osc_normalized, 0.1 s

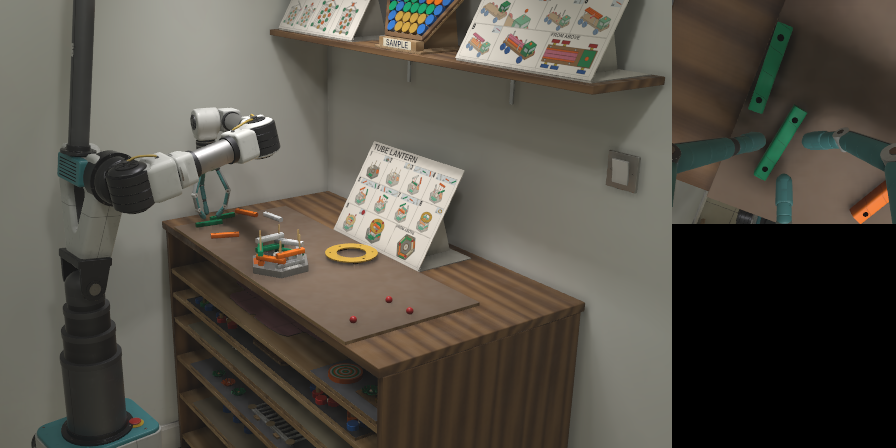R 490 161 49, 0 -1 -100, -22 -98 0, 38, tips 0 -26 200, 22 13 200, -22 13 199. Base. Camera -819 -2055 863, 60 73 -32, 77 -63 0

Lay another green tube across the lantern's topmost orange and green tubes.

[-0.007, -0.001, -0.043, 0.000, 0.000, 0.000, 0.61, 0.000, 0.018, 0.000, -0.009, -0.007, 0.001, 0.008, -0.006, -0.001, 0.000, 0.000, 0.000]
